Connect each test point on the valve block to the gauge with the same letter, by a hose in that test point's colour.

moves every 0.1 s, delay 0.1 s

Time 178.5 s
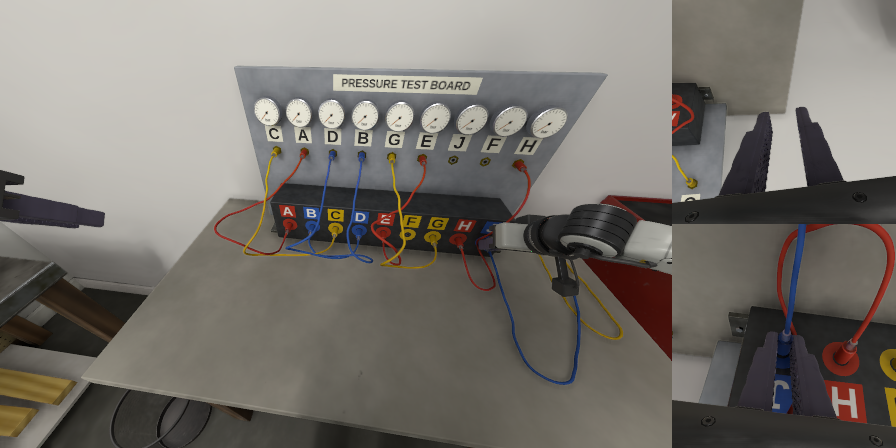C542 R597605354509579561401500514014e635537254 L400556320495577564400500493026e363534222 E496542

R504497517
R504497516
hold
hold
R503497511
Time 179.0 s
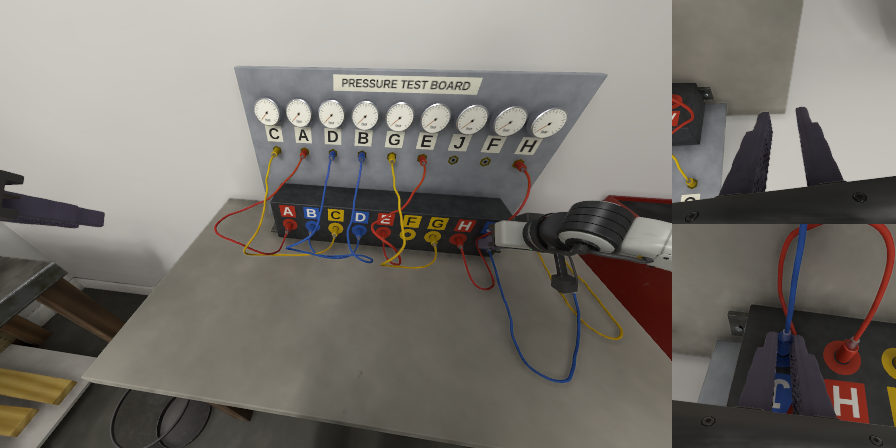C542 R597605354508579561401500514014e635537255 L400556320495576564400500493026e363534222 E496542

R502498506
R501498503
R501498500
R500498500
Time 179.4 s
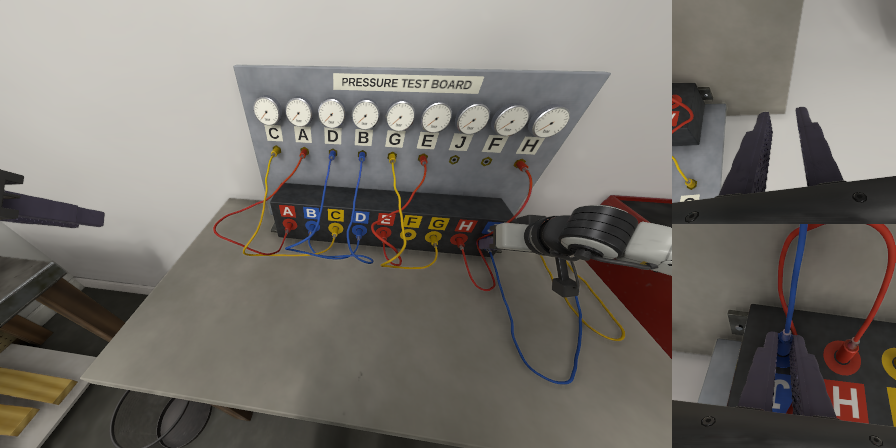C542 R597605353509578563401500514014e635537253 L400556320495577564400500493026e362534221 E496542

hold
R501498499 L500500500
hold
R500498499501501500512
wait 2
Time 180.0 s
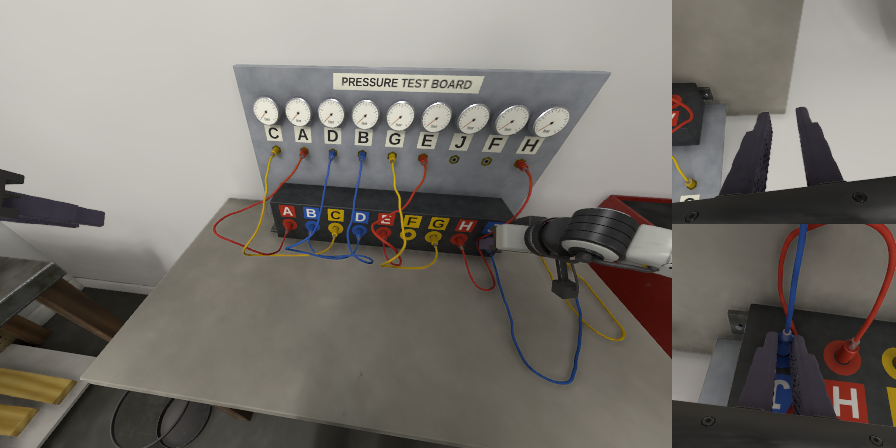C542 R597605353509577563401500514014e635537252 L400556320495577564400500493026e362533221 E496542

hold
R501498499
hold
R500500499 L500500500
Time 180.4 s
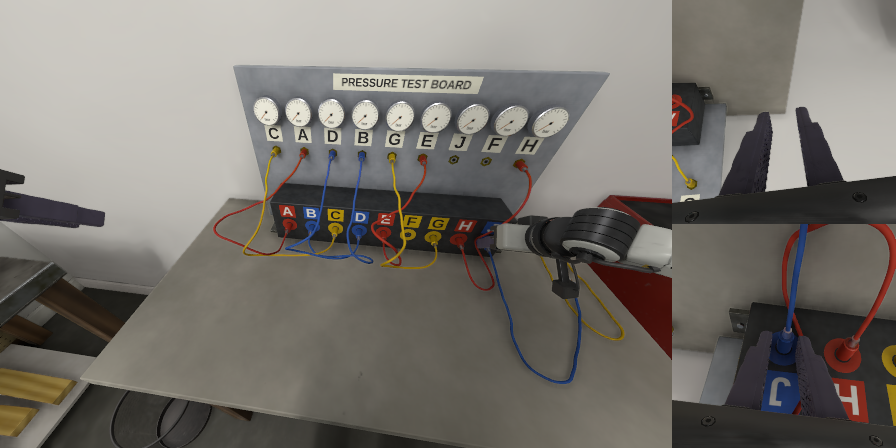C542 R597605353509576564401500514026e635537252 L400556320495577564400500493026e362533221 E496542

R499497496
R499491493
R498483488
R497477482
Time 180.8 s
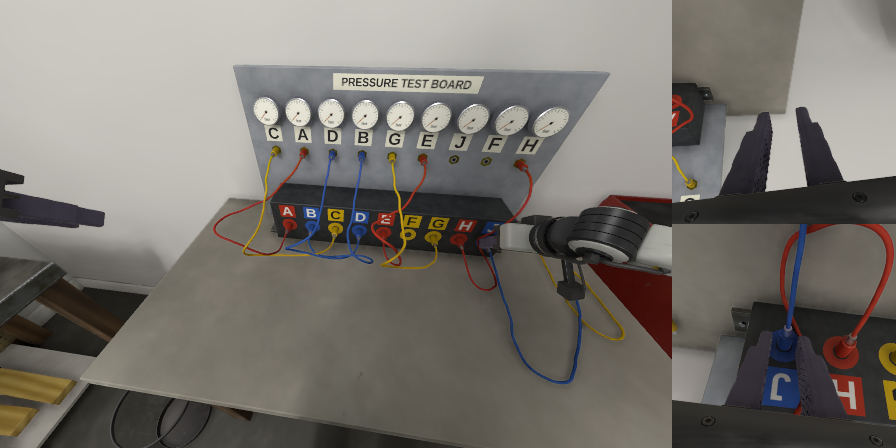C542 R597602351509576564401500515026e636537250 L400556320495577564400500493026e362534221 E496542

R498470477
R500465474499500499500e503501476
R504464472498500500500e503504475
R506464472497500500500e502505475
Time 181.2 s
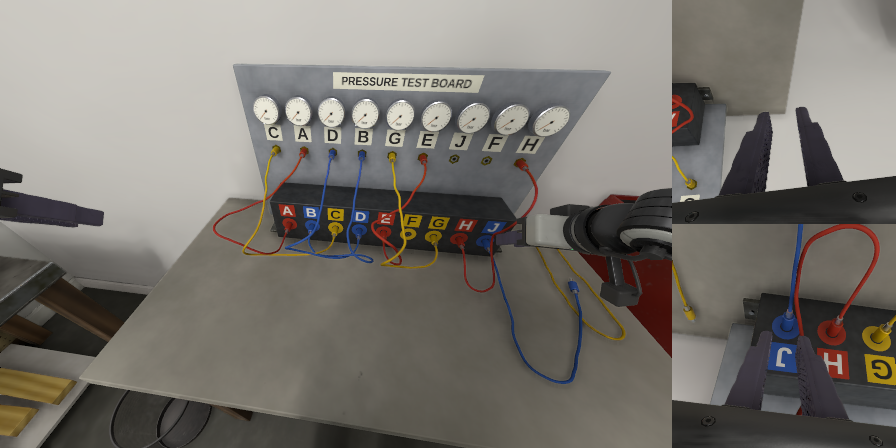C542 R596588341510577563401500515026e637536241 L400555320495577564400500493026e362533221 E496542

R507467475497500500500e500504480
R506472478e499504484
R505480485498500500500e500503490
R503488491
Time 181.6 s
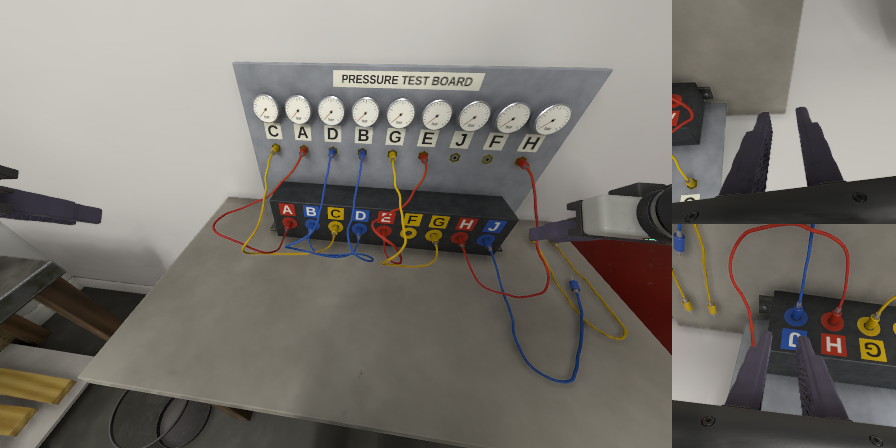C542 R599574330509579561401500515026e638537232 L400555320495577564400500493026e362533221 E496542

R501495496
hold
hold
hold
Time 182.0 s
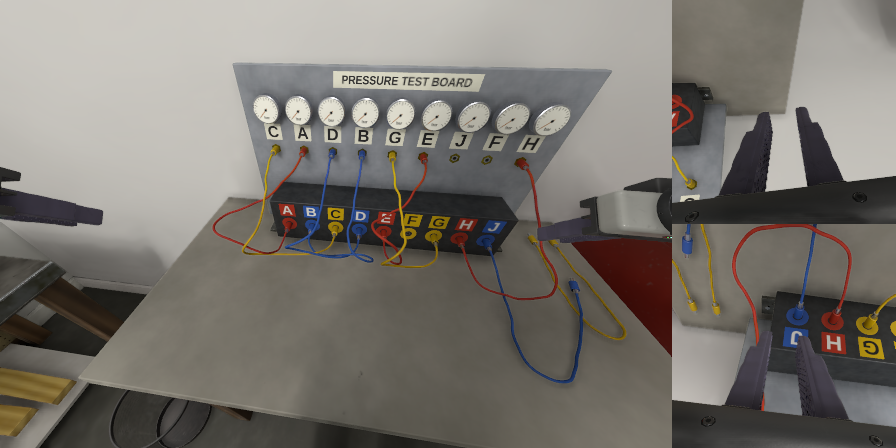C542 R599572328509579560401500514026e638538231 L400555320495577564400500493026e362533221 E496542

hold
hold
hold
hold
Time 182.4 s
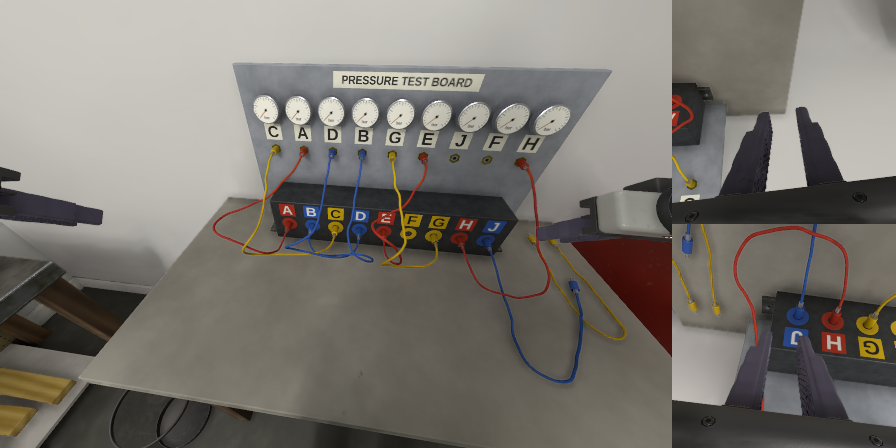C542 R599572329509579560401500515026e638538231 L400555320495577564400500493026e362533221 E496542

hold
hold
hold
hold
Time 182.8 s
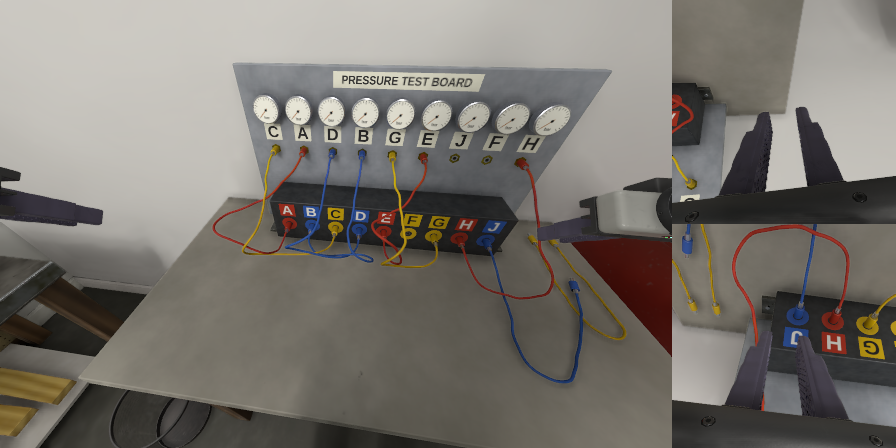C542 R599572329509579560401500515026e638538231 L400555320495577564400500493026e362533221 E496542

hold
hold
hold
hold
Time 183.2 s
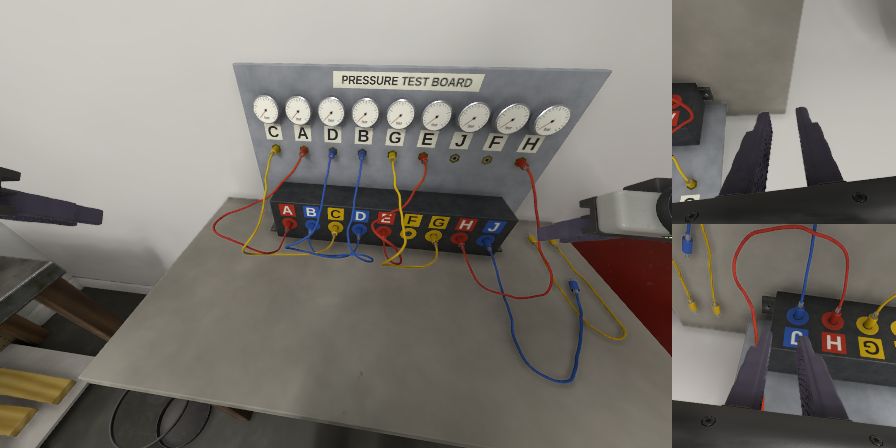C542 R599572329509579560401500515026e638538231 L400555320495577564400500493026e362533221 E496542

hold
R506504500500501500500
R513509499501503500500
R524516498501506500500
R534523497501508500500
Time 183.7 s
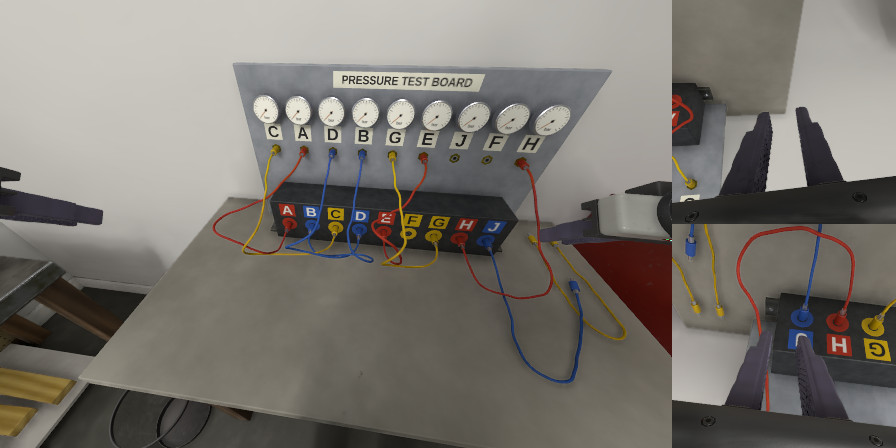C542 R602574328510579560401500517026e638539228 L400555320495577564400500493026e362533221 E496542

R541528497502510500500e496507475
R544530497502511499500e496508479
R544531496502511499500e496503482
R544531496501510500500e497500484
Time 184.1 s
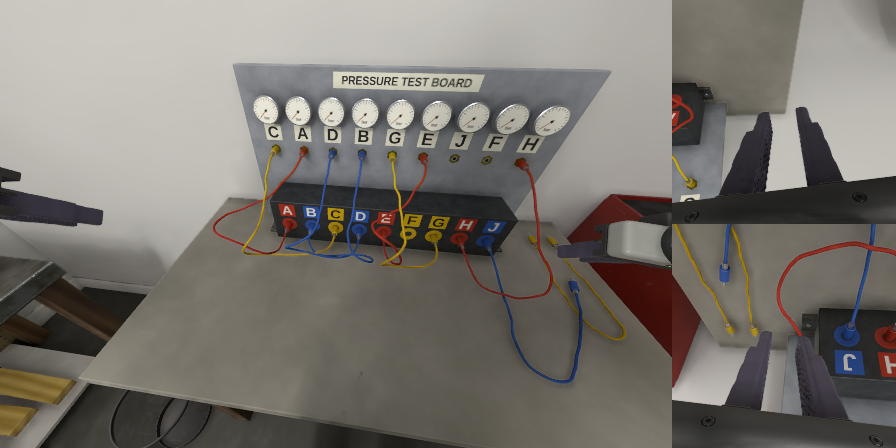C542 R619585327519578560405500530026e636541219 L400555320495577564400500493026e362533221 E496542

R542529496501509500500e497500491
R538526496501508499500e498501494
R527518498501506499500e499501499
R517511498500504500500
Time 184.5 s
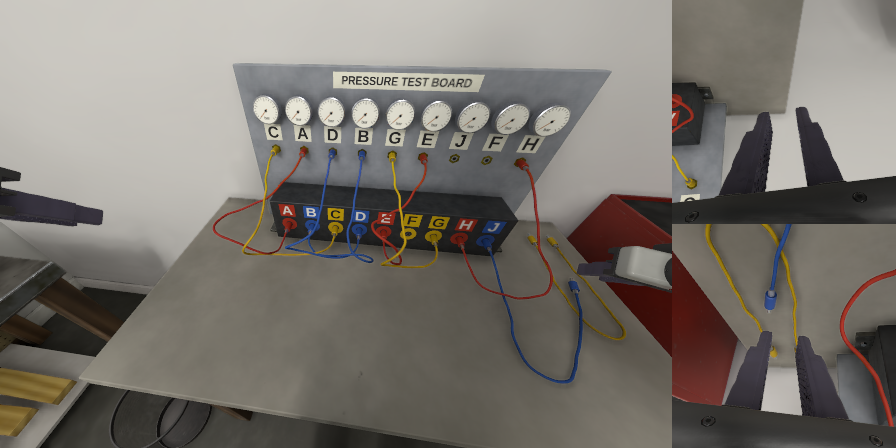C542 R637598326528576558410500543026e635541214 L400555320495577564400500493026e362533221 E496542

R508505499
hold
hold
hold
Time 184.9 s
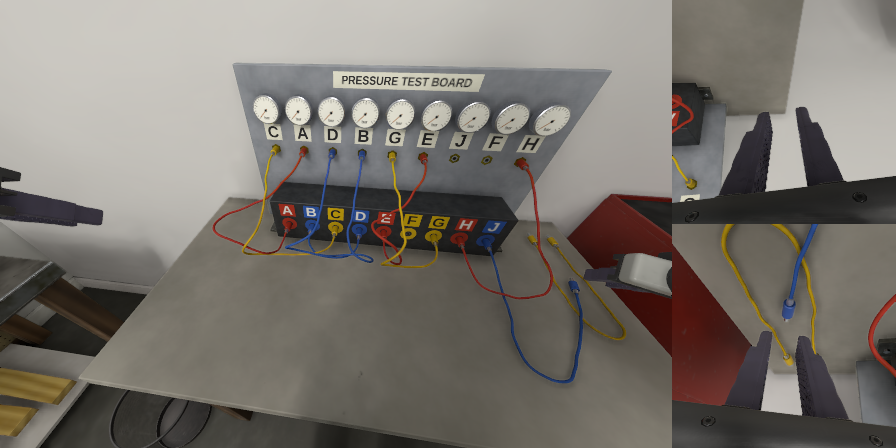C542 R642601325530576557411500546026e635542213 L400555320495577564400500493026e362533221 E496542

R501505503
R502513505500499500500
R503524508499498500500
R503530511
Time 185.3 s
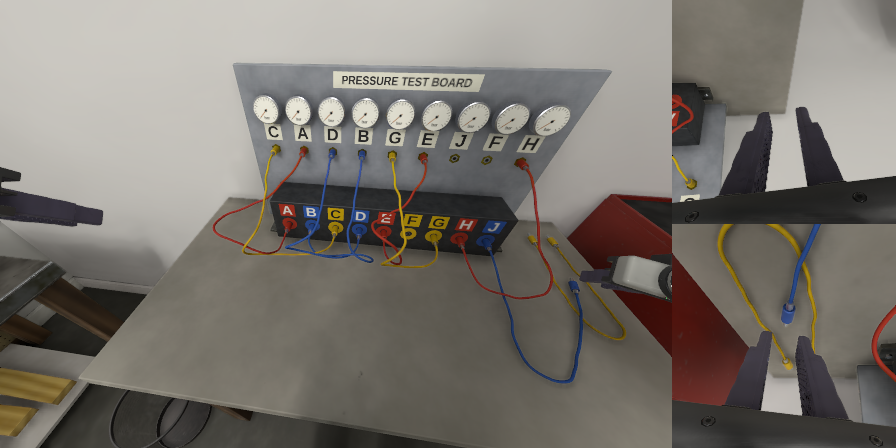C542 R643605327529577557411500546026e636541215 L400555320495577564400500493026e362533221 E496542

R503529511
R503523507
R501513503
R500506501
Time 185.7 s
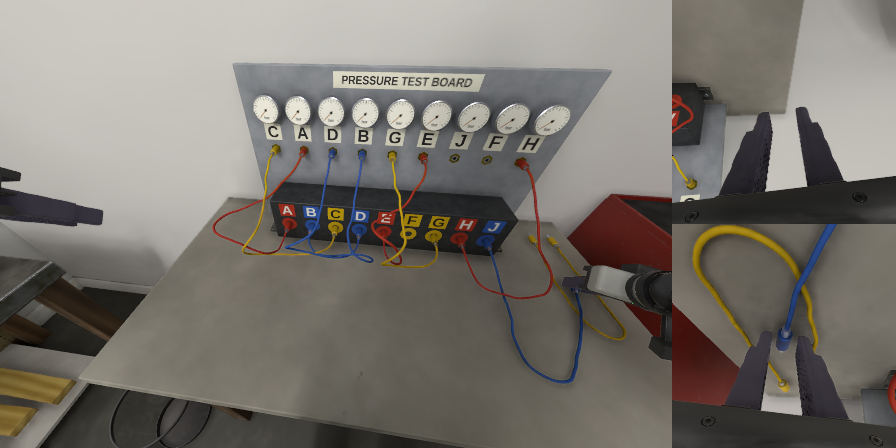C542 R644617331529577557411501545026e637540222 L400555320495577564400500493026e362533221 E496542

hold
R500501500
R500501500500500500474
hold
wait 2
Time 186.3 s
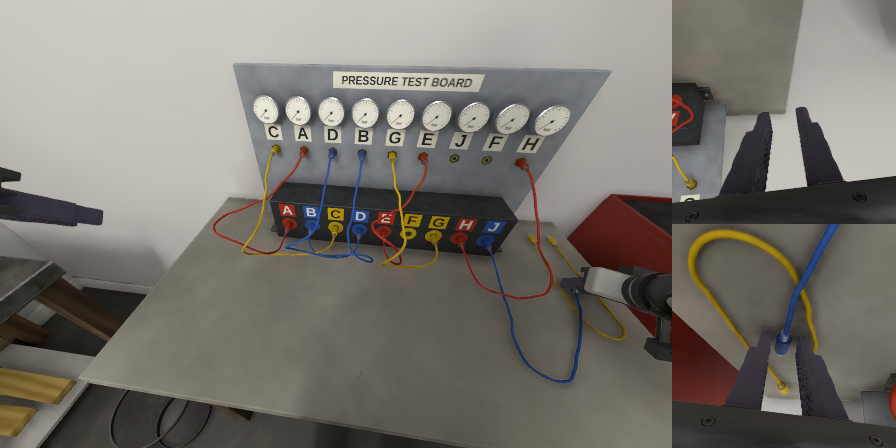C542 R644618331529577557411500545026e637540223 L400555320495577564400500493026e362533221 E496542

hold
hold
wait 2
R501495499500499500500e499503496
R500487497e498505491
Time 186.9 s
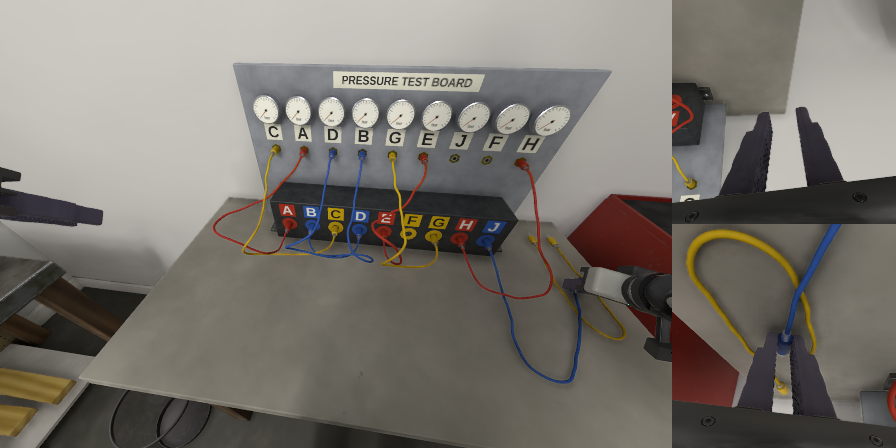C542 R644617331529577557411500545014e637540223 L400555320495577564400500493026e362533221 E496542

R497474496500498500500
R495463494500496500500
R492456493500496500500
R487453495500496500500e497502488
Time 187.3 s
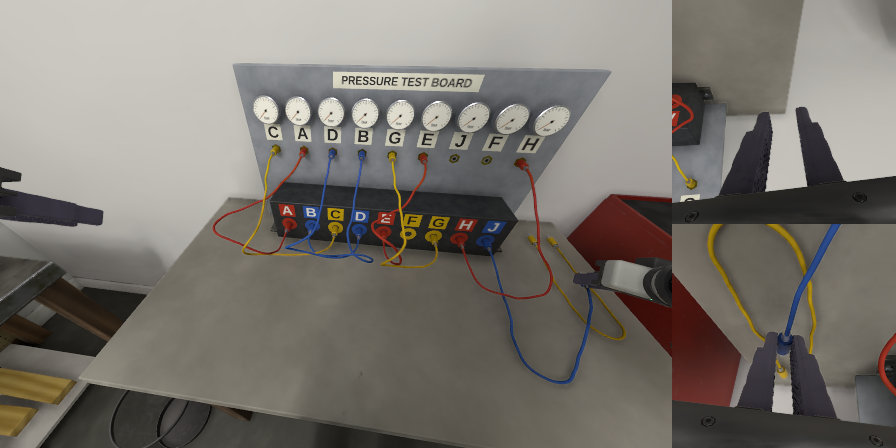C542 R643607329527577558409500541014e636541217 L400555320495577564400500493026e362533221 E496542

R477457501500495500500e499503500
R468463507500495500500e502501511
R461470512500495500500
R457476515500495500500
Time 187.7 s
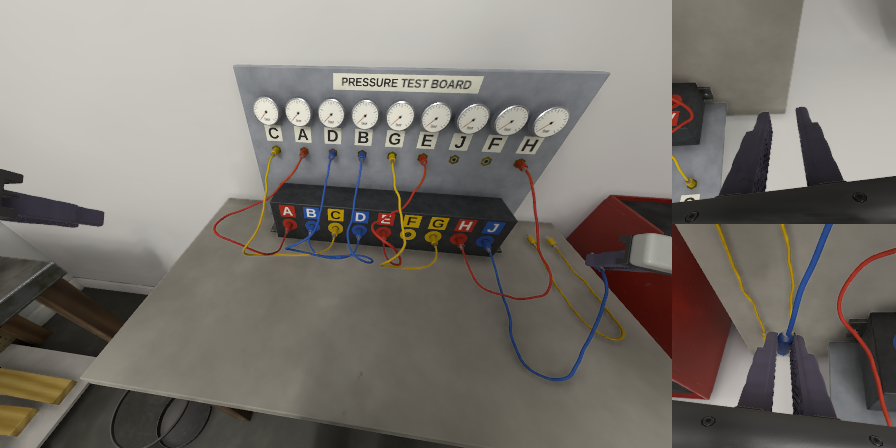C542 R633589329523577560406500535014e636542216 L400556320495577564400500493026e362533221 E496542

R455478516500495500500
R455479516500495500500
R456479517500496500500
R456480519500496501500
